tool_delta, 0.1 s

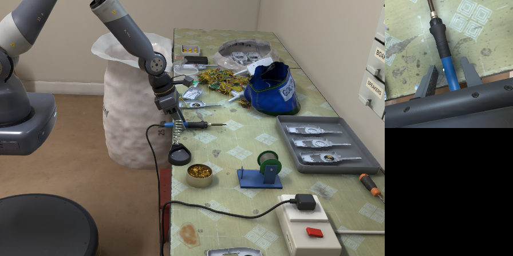R -5 603 1118, 42 91 2, 3 0 -100, 44. Camera 620, 2 48 87, 100 -5 0

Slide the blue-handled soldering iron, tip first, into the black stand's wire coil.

R500500499
